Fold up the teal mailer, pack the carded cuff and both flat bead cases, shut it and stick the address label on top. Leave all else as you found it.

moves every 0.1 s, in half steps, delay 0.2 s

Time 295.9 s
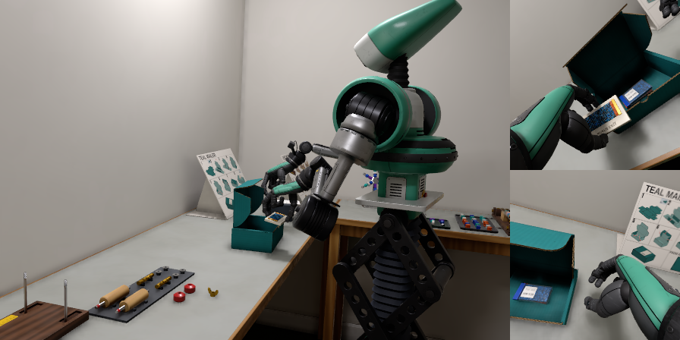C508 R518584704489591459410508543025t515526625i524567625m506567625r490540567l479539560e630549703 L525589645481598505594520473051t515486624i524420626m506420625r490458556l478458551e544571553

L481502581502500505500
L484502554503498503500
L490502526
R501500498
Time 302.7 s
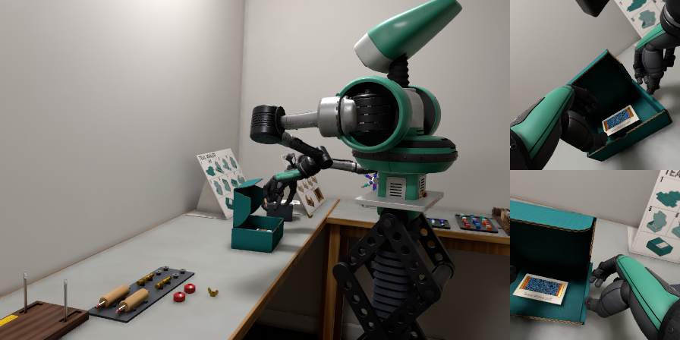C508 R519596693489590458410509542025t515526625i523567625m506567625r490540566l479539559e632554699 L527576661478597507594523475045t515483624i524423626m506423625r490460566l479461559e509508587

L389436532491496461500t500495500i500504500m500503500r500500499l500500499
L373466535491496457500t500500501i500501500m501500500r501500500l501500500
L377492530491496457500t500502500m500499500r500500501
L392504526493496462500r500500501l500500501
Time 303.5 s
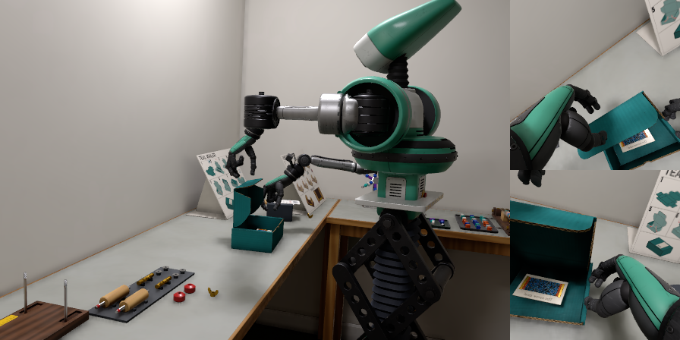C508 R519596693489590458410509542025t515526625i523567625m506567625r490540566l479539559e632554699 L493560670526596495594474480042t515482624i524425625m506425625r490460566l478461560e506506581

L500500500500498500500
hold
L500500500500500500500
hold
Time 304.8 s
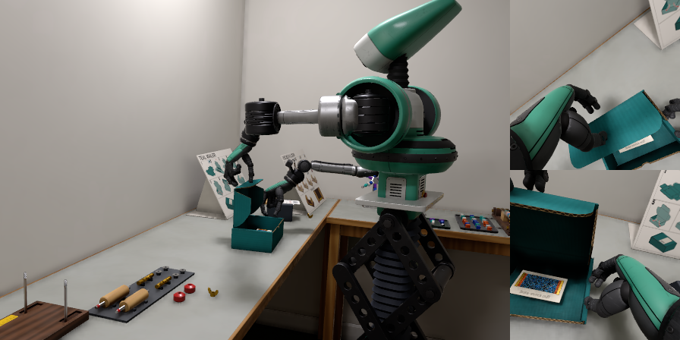C508 R519602693488590458410509543026t515526625i523567625m506567625r490540566l479539559e632555698 L494567670528596494594472479042t515482624i524425625m506425625r490460566l478461560e506509581

hold
R501508498t498501500
R501510498
R501516498t498502499
R501522498
R502526496t497503499
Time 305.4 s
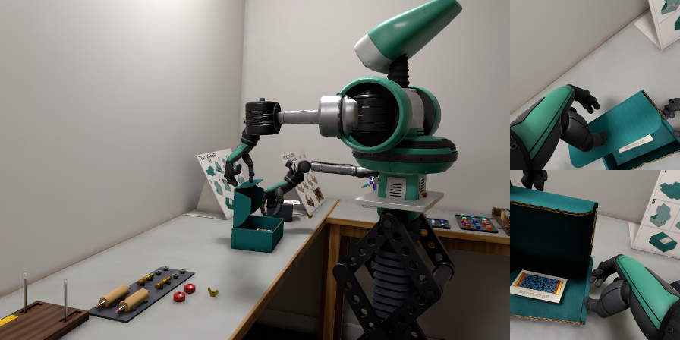C508 R519602693489590458410509543026t516525625i523567625m506567625r490540566l479539559e631555698 L494567670528596494594472479042t515482624i524425625m506425625r490460566l478461560e506509581

R502528496t496504500
Rt496501500
Rt497505499i500498499m500497499r500500499l500500499
Rt498509498i500495499m500495498r500500497l501500497
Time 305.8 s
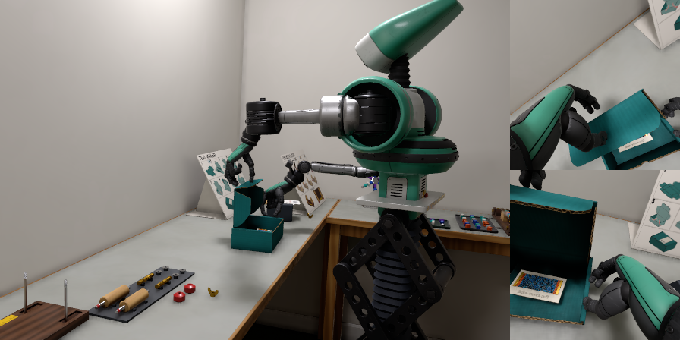C508 R519602694488590458410509543027t518525624i524567625m506567625r490540566l479539559e631555698 L495566670528596494594472479042t515482624i524425625m506425625r490460566l478461560e506509581

Rt498511498m500495498 L497502503
Rr500500497l501501497 L499504502
R500528496r500500497l501501497 L514510498501500503500
R498528495502502501500m500501500r500500497 L529516493501500507500
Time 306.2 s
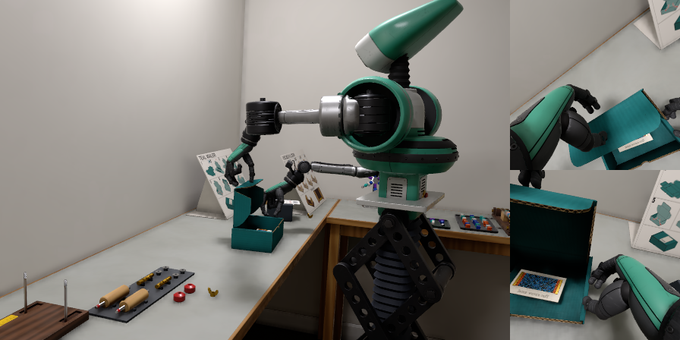C508 R519602694489590458410509543022t519526623i524562624m506562623r490540563l479539557e631555698 L495566670528596494594472479042t515482624i524425625m506425625r490460566l478461560e506510581

Rt496501501i500505501m500506502r500500502l500500502 L541522492502502514500
Rt494501501 L547524493503502519500t500499500
Rt494502501r500499503 L550526492505500528500e500498500
Rt493503500r500500502l500500502 L548526491507500538500
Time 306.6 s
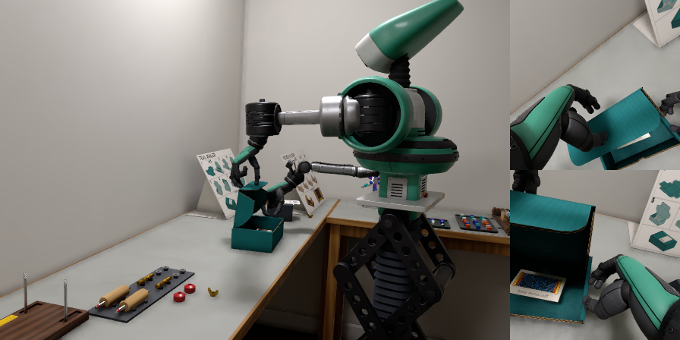C508 R519602694488590458410509544025t519525624i524565625m506565625r490540562l479540556e631556698 L502569669520598496595479478042t515482624i524425625m506425625r490460566l478461560e505511579

Rt493504500r500500502 L548530491508500545500
R503530493t492505500l500500502 L546538490508500545500
Rt492505500 L541544492508500545500
Rt492506499 L534548493509502543500
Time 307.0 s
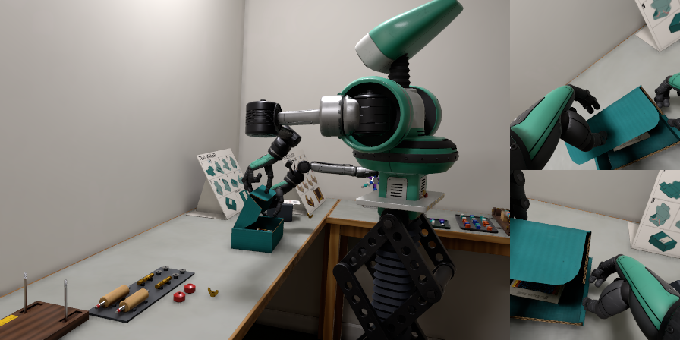C508 R519602694488590458410509544028t518524625i523567625m506567625r490540565l479540558e631556698 L511575666492600502597508478041t515481624i524425625m506425625r490460566l478461560e507512583

Rt491506499 L526548496506502536500e528524541
L519546497505500524500e527524534
R502530495t491506499 L512542499503500517500e524524526
Rt491506499 L509540500501500512500t500500501e520526520
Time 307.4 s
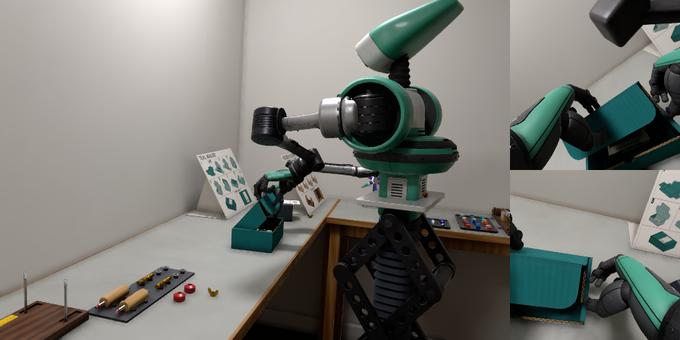C508 R519602694488590458410509544027t517525625i523567625m506567625r490540566l479540559e631555698 L517583665465593508591535479041t515481624i524425625m506425625r490460566l478461560e512517590

R500530496t490506498 L509540500501500512500
L509536500501500512500e518534513
L504522500500500509500e513526506
Li500501500m501501500
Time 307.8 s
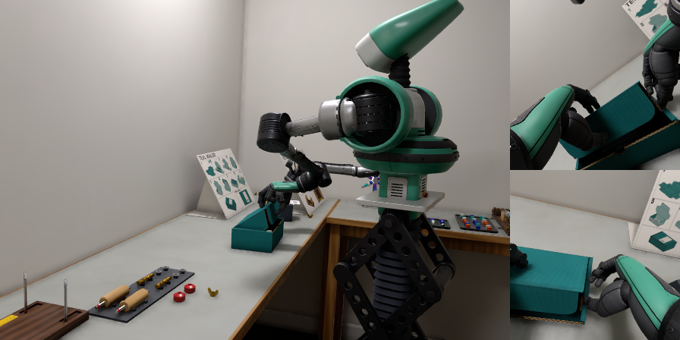C508 R519602694488590458411509544026t516526625i523567625m506567625r490540566l479540559e631556698 L520591664457590510587545480043t515482625i524424625m506424625r490460566l478461560e516523594

Rt491506498 L495504502500500500500t500499499
hold
Rt491507498 L496506505t499498499
L497514507500500496500
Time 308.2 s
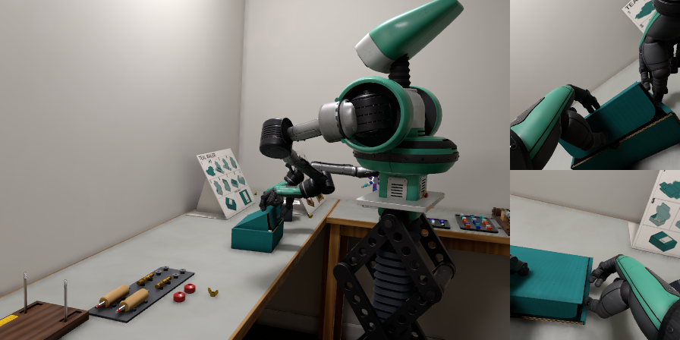C508 R519602693488590458411509544026t515526624i523567625m506567625r490540566l479540559e631556698 L521592664454588511586547480043t515483625i524424625m507425625r490460566l478461560e517524594

Rt491507499 L499524508498500490500e502522490
L501520507495500478500t500497500i500502500m499501501e494526475
Rt491507499 L503512503491500465500
L504506502490500458500t501497500
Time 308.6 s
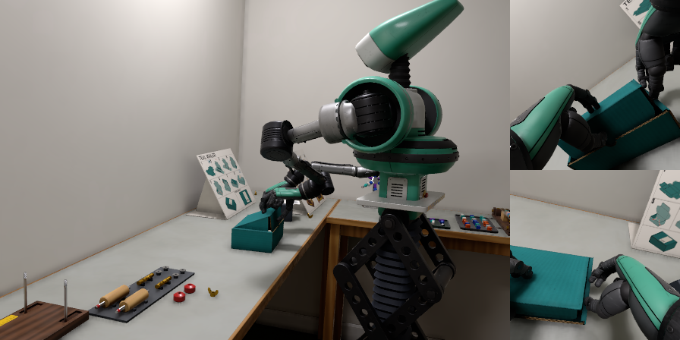C508 R519602693488590458411509544026t515526625i523567625m506567625r490540566l479540559e631555698 L522595665460591509589541480043t514482624i524425625m507424625r490460566l478461560e517527592

Rt491508498 L506508501491500457500t501500500m500502500
L509510500491500457500i500499500m500503499
L511512500492500459500t500501500i500499500m500504499
L511514500492500468500m500504499
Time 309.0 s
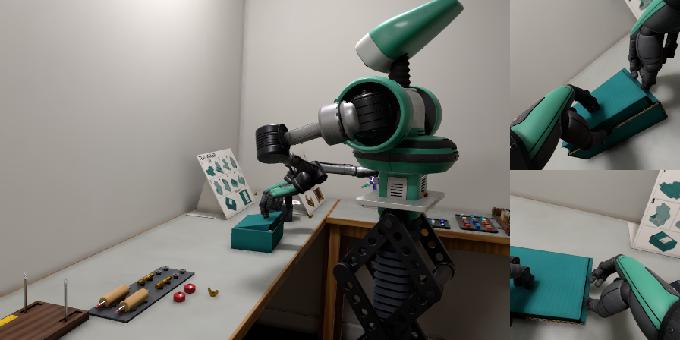C508 R519602693488590458411509544026t515526625i523567625m506567625r490540566l479540559e631555698 L524596664488599503597512478041t515481624i524426625m506423626r490460566l478461560e513528586

L509518500495498478500m500503499e499504493
R503530499 L506520501e501504498
R503528499 L504520502500500496500m500499500e502506501
R503518503 L504520502m500498500
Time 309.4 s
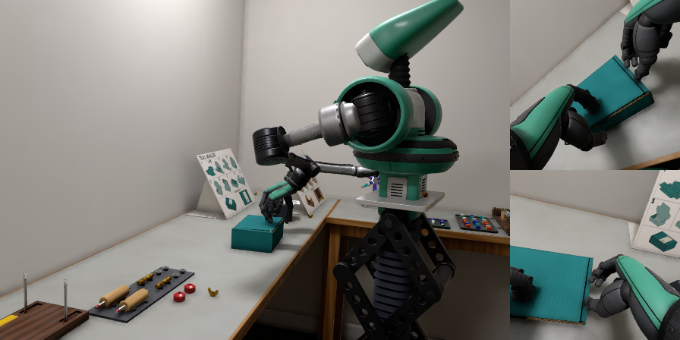C508 R519602693488590458411509544026t515526625i523567625m506567625r490540566l479540559e631555697 L527599663505600499598495478040t515481624i524424625m506427625r490460566l478461560e512529584

R503508508t491508497 L502518501
R501494512t493506498 L502518501
R501478513t500500499
R502470514t507495502 Lm500499501
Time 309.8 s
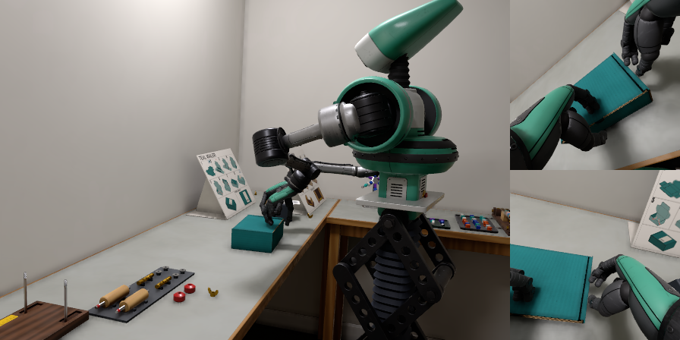C508 R520602694489590458411509544018t507534622i524567625m506567625r490540566l479540559e632555698 L528600664504600500598496478040t515481624i523426625m506426625r490460566l478461560e512530584

R503474512t507494502 Li501499501
R501484507t505495501 Lm500498501
hold
Rt501499500 Li502499501
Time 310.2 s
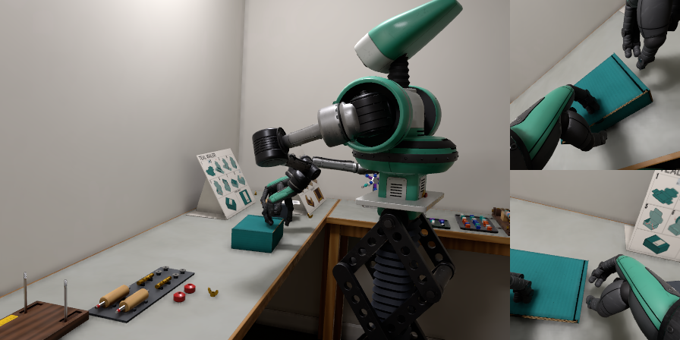C508 R520596696488590459411508544024t514528624i524567625m506567625r490540566l479540559e633553700 L528600664504600500598497478040t515481624i523426625m506426625r490460566l478461560e512530584

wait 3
R498504505
Li502498501m501498501
hold
hold
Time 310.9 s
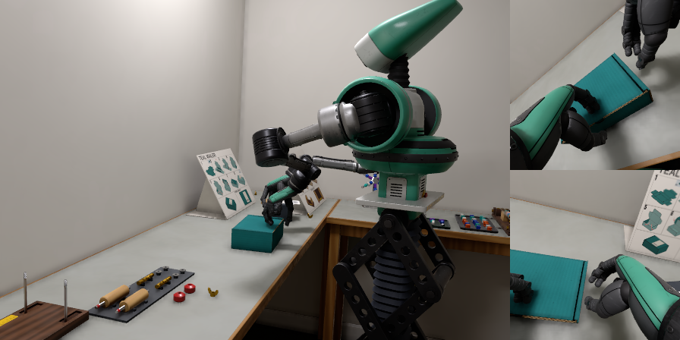C508 R520597697488590459411508544025t515527624i523567625m506567625r490540566l479540559e633553700 L528600664503600500598497479041t515481624i523426625m506425625r490460566l478461560e512530584

R505494513489508500500t500494500i500505500m500505500 L502500501
R513486525478520501500 L502482501t500497500i501501501m500502501
R524480539464532502500i500504500 L494462499497508497500t500492500i500509500m499509500
R531474544453540503500 L486450492500516500500t500488500i499514499m499513499
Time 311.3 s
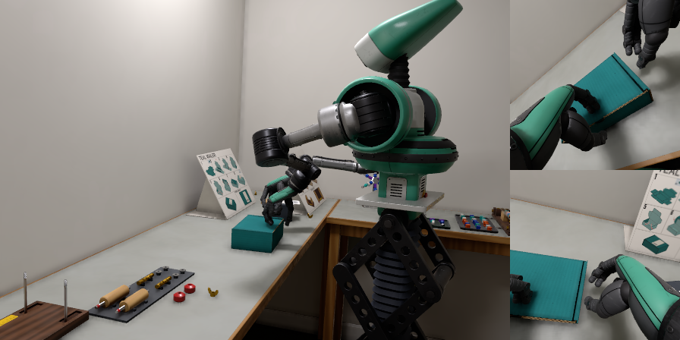C508 R521596698487588455412511547031t515524624i524570625m506570625r490540566l479540559e634553700 L528600663505600500597496478042t515481624i525424626m507424626r490460566l478461560e512530583

R537472549446546502500 L469460477502532501500t500489500i499514499m500514499e464460449
R538474552445546502500 L455472464504548502500t500491500i499506500m500506500e456456421
R538480552445546500500 L441480456504560502500t500497500i500504500m500504500e457456400
R537486554444546499500 L437484454504566502500t500501500i500501500m500501500e465458388
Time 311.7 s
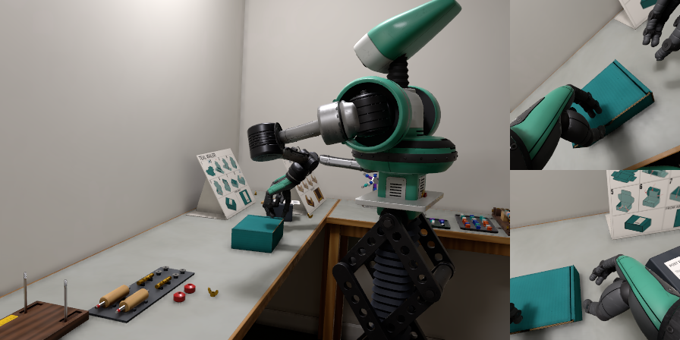C508 R527590707469569435428528564036t515521624i524572625m506572625r490540566l479540559e642552700 L524592661504600499593496463015t515469624i524439625m506439625r490460566l478461560e505522574

R539494555442546498500 L437484454505568502500t500496499i500503499m500504499r500500499l501500499e475458388
R543500556443544496500 L439484455505566502500t500498500i500501500m500501500r499500500l501500500
R545504557444542493500 L441486456505564502500t500497500i500501500m500501500r500500499
R546506560443542490500 L445486460505558502500t500494498i499503499m500503499r500500498l500499499
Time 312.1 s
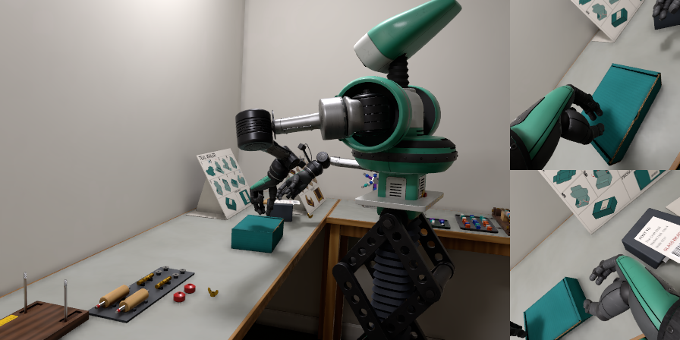C508 R534586718446540426451556567036t515521624i524572625m506572625r490540566l479540559e649552697 L511588652501600501566500425008t515465624i524442625m506442625r490460566l479461559e500514552

R548510563442544487500 L457488470505544502500t499500500i500500501m500499500r500500501l500500501
R551510567444544484500 L470492480504530502500t500502501i500499501r500500501l500500501
R557508574448544479500 L484496491500516500500t500503501m500498501
R560510582452544474500
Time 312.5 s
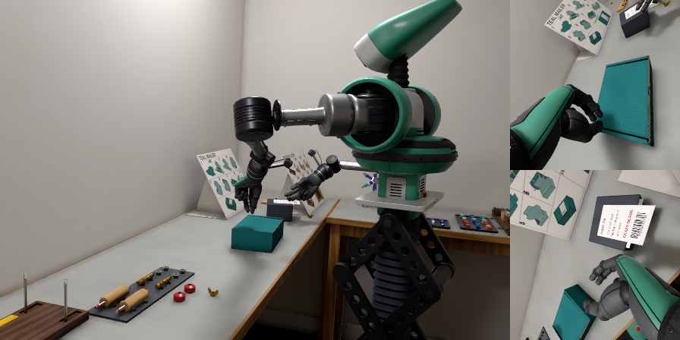C508 R543587731426516435475583549036t515521624i524572625m506572625r490540566l479540559e652551697 L501586645500600504534504406005t515462624i524442626m506443625r490460566l479461560e500508539

R564524588457544470500 L502500501500502500500
R565538590465544467500
R557548578474540469500
R546546564484534473500
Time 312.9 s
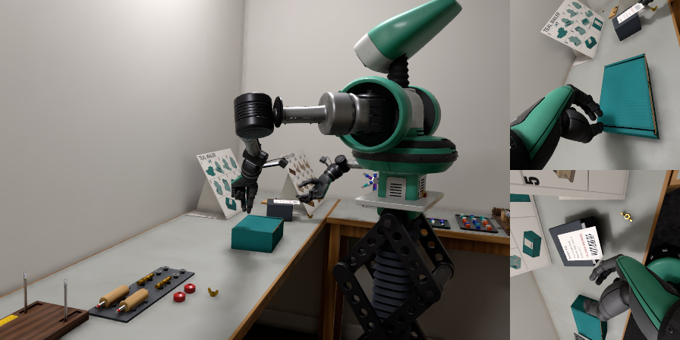C508 R555590749411513456503597522036t515521624i524572625m506572625r490540566l479540559e652546701 L499586644500600504530504405008t515464624i524442626m506441626r490460566l479461560e500507539

R532540545489524480500 L500500500
R524528530495516487500
R513516515499508493500
hold
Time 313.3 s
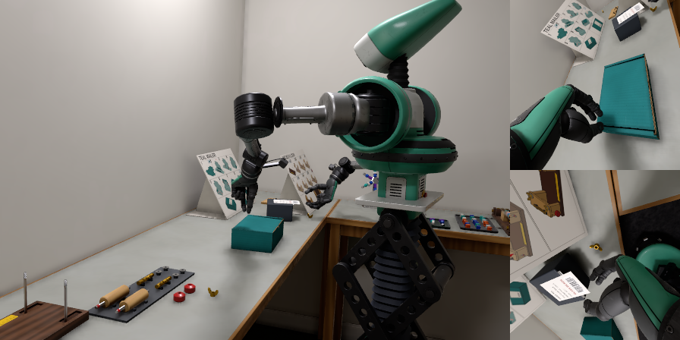C508 R563600762407524474523597507036t515521624i524572625m506572625r490540566l479540559e649545703 L499586644500600504530504405008t515464624i524442626m506441626r490460566l479461560e500507539

hold
R498498499500500500500
R496500500
R481506498
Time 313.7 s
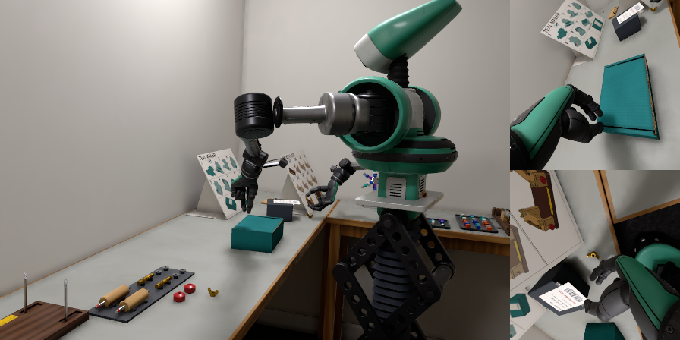C508 R564601763407526476525597507036t515521624i524572625m506572625r490540566l479540559e649545703 L499586644500600504530504405008t515464624i524442626m506441626r490460566l479461560e500507539

R466512498
R455510497500502500500
R455508497t500503500i500497500m500497500
R461504500t500505500i500495500m500495500
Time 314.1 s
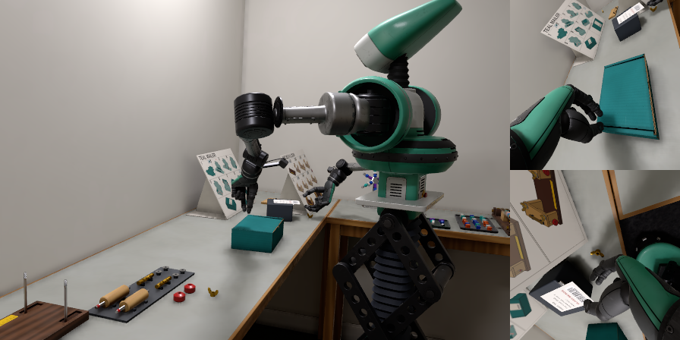C508 R559603763406526476525597506036t515521624i524572625m506572625r490540566l479540559e644546704 L499586644500600504530504405008t515464624i524442626m506441626r490460566l479461560e500507539

R467502501m500495500
R480500500t500504500i500495500m500495500
Rt500503500i500495500m500495500
Rt500503500i500495500m500495500
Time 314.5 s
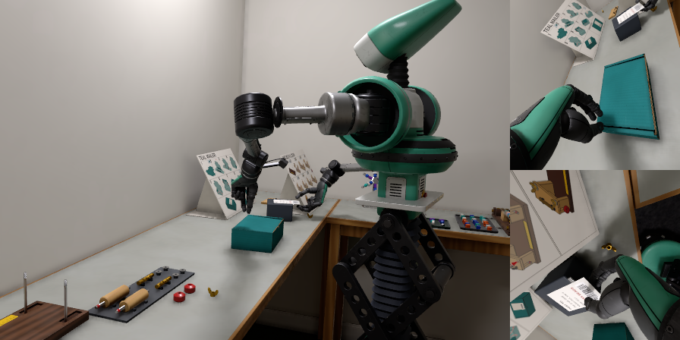C508 R552603763406526476525597506025t515526624i524567625m506566625r490540566l479540559e639547704 L499586644500600504530504405008t515464624i524442626m506441626r490460566l479461560e500507539

Rt500503500i500495500m500495500
Rt500504500i500495500m500495500
Rt500504500i500495500m500495500
Rt500504500i500495500m500495500
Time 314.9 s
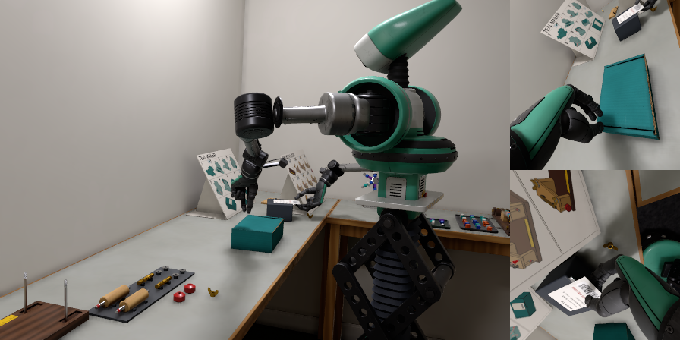C508 R552603763406526477525597506015t515530624i524560625m506560625r490540566l479540559e639547704 L499586644500600504530504405008t515464624i524442626m506441626r490460566l479461560e500507539

Rt500504500i500495500m500495500
Rt500504500i500494500m500495500
Rt500504500i500495500m500495500
Rt500504500
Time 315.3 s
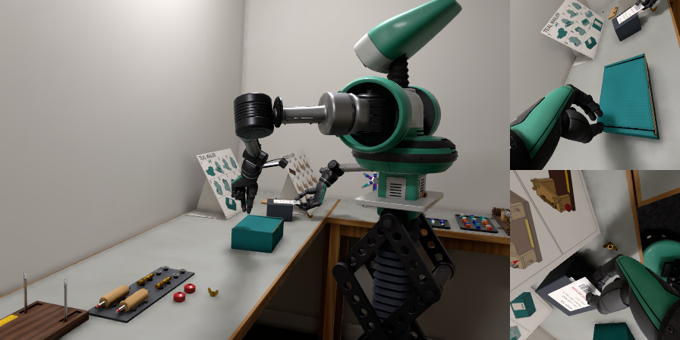C508 R552603763406526477525597506004t515535624i524554626m506553626r490540566l479540559e639547704 L499586644500600504530504405008t515464624i524442626m506441626r490460566l479461560e500507539

Rt500504500
Rt500502499i500498499m500498499
Rt500507497i499495498m500496497r500501499l500500499
Rt501512495i498493497m499493496r500500497l500500497
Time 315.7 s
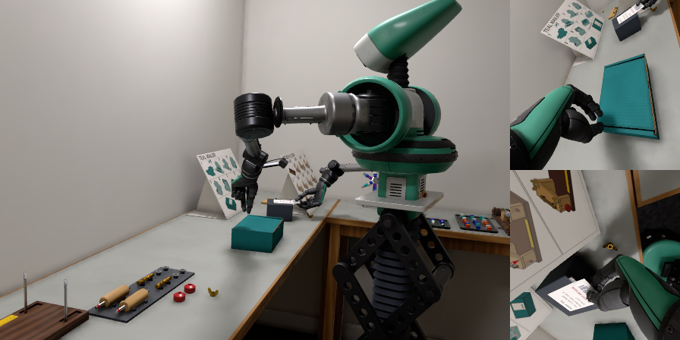C508 R552603763406526477525597506000t515537625i524551626m506551626r490540566l479540559e639547704 L499586644500600504530504405008t515464624i524442626m506441626r490460566l479461560e500507539

Rt501514495i498493497
Rr500500497l501501498
Rr500500497l501501498
Rr500500497l501501498
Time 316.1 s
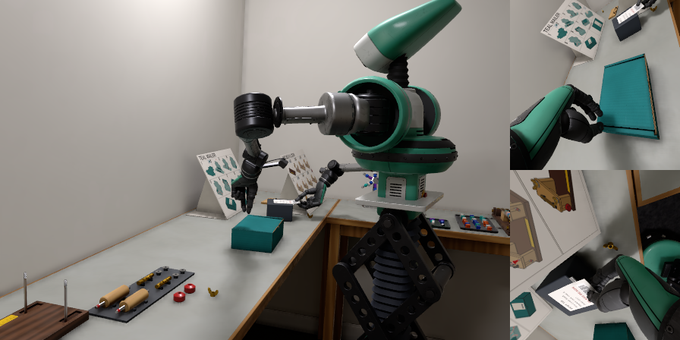C508 R552603763406526477525597506000t515539624i524549625m505549625r490540562l479540556e639547704 L499586644500600504530504405008t515464624i524442626m506441626r490460566l479461560e500507539

Rr500500497l500500498
R503498499
R503498497r500501497l500500498
R503498497
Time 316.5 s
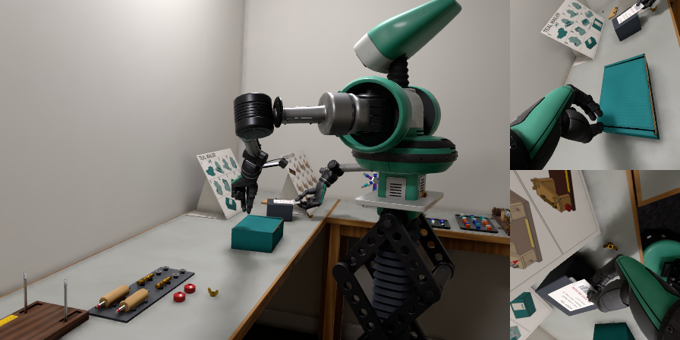C508 R552603763406526477525597506000t515539624i524550625m505549625r491540559l479541554e639547704 L499586644500600504530504405008t515464624i524442626m506441626r490460566l479461560e500507539

hold
Rm500494497r499501499l500501498
hold
R503494499
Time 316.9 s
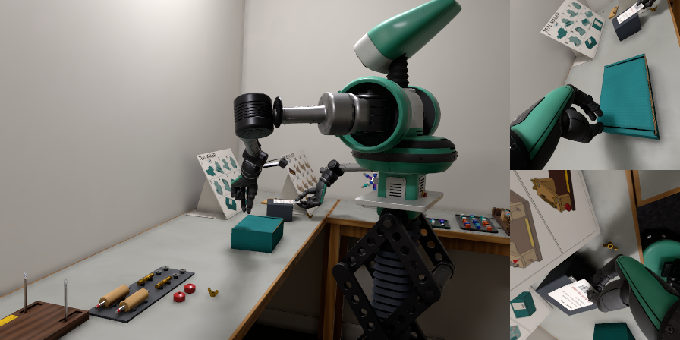C508 R552603763406526477525597506000t515539624i524550625m506550625r490541557l479541552e639547704 L499586644500600504530503405008t515464624i524442626m506441626r490460566l479461560e500507539

R501486498r500502499
R498476499
R498472499e510486507
R498468499
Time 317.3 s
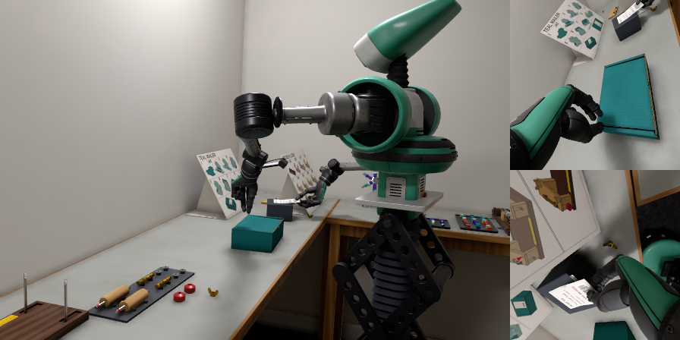C508 R552601763406526477526596506000t515539624i524549625m506550625r490543556l478542551e640546704 L499586644500600504530503405008t515464624i524442626m506441626r490460566l479461560e500507539

R498468499
R498468499
R497464501
R500462500
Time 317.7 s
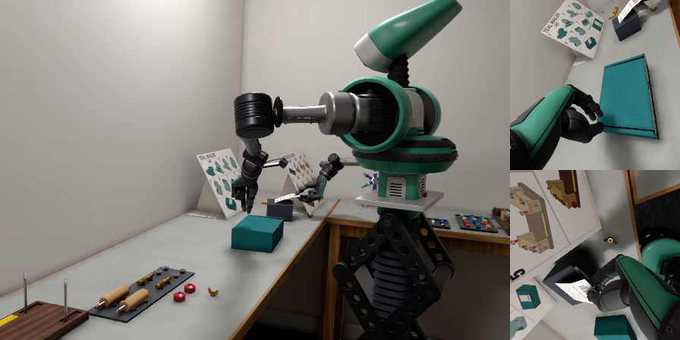C508 R551595762406526477525597506000t515539624i524549625m506550625r490543556l478542551e643544706 L499586644500600504530504405008t515464624i524442626m506441626r490460566l479461560e500507539

R500462500
R500470500
hold
hold
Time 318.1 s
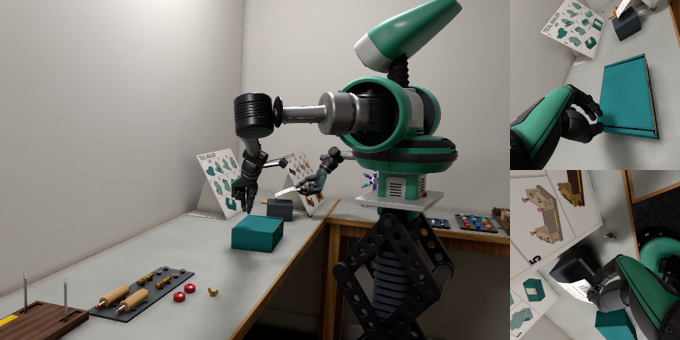C508 R551587763406526477526596506000t515539624i524549625m506550625r490543556l478542551e645541707 L499586644500600504530504405008t515464624i524442626m506441626r490460566l479461560e500507539

hold
hold
hold
Re491516491
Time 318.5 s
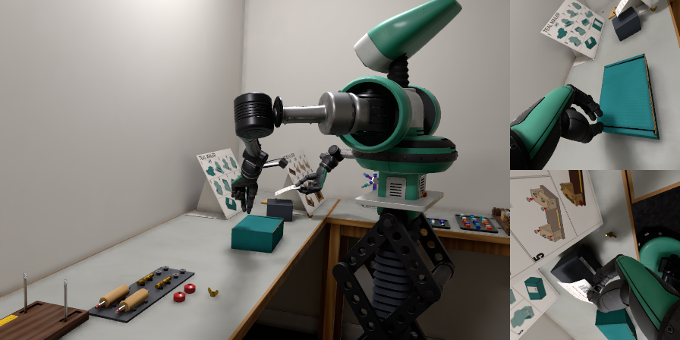C508 R551587763406526477525597506000t515539624i524549625m506550625r490543556l478542551e644541707 L499586644500600504530504405008t515464624i524442626m506441626r490460566l479461560e500507539

Re480536482
Re470548474
R498500499e462548472
Re456542471
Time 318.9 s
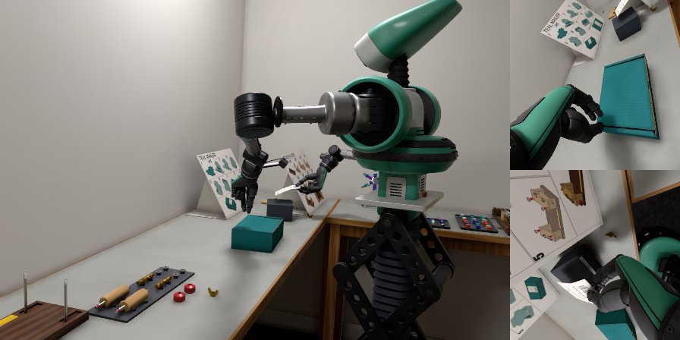C508 R551587763406526476525597506000t515539624i524549625m506550625r490543556l478542551e641547704 L499586644500600504530504405008t515464624i524442626m506441626r490460566l479461560e500507539

Re453538472
Re449534471
Re461524480
hold
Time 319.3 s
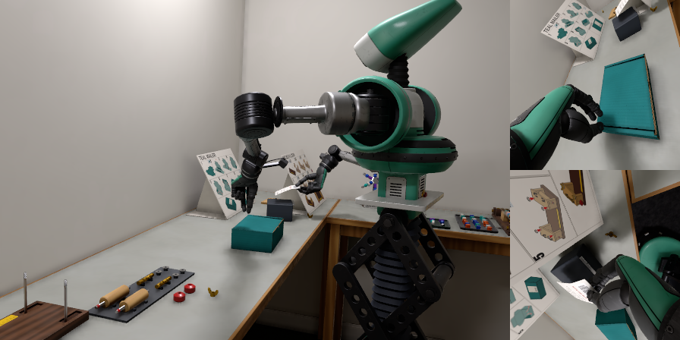C508 R551587763406526477525597506000t515539624i524549625m506550625r490543556l478542551e632555698 L499586644500600504530504405008t515464624i524442626m506441626r490460566l479461560e500507539

R501500498500500500500
hold
hold
R495498482 L498500519499500502500
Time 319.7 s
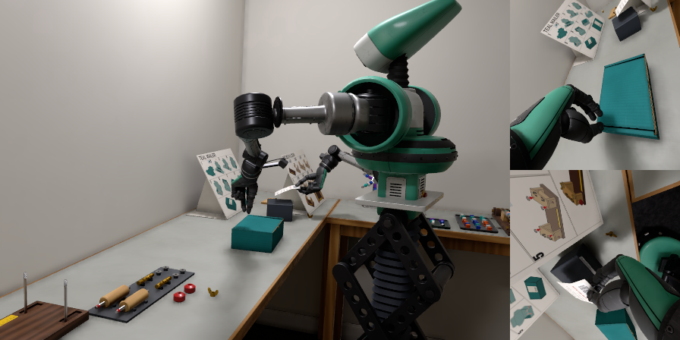C508 R551587763406526477525597506000t515539624i524549625m506550625r490543556l478542551e630557696 L499586644500600504530504405008t515464624i524442626m506441626r490460566l479461560e500507539

R487500461500502500500 L497502540
R477502433500504500500 L497502551499500502500e494498557
R471502413500506500500 L495502546
R464500390500506500500 L497500527
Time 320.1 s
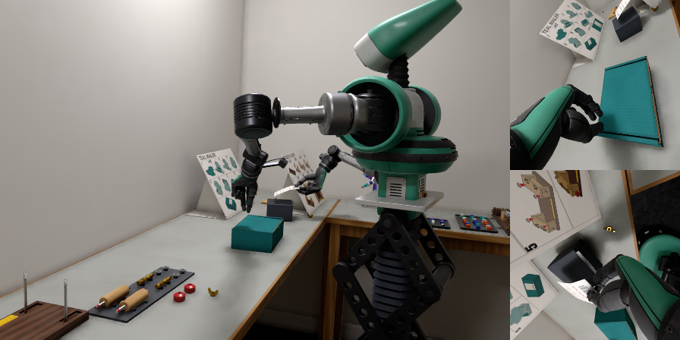C508 R549587755406526478525597506000t515539624i524549625m506550625r490543556l478542551e632561692 L499586651499600503530503405008t515464624i524442626m506442626r490460566l479461560e499507546

R461498377500506500500
R458498369500506500500
R458498369499508502500
R457500371499508502500
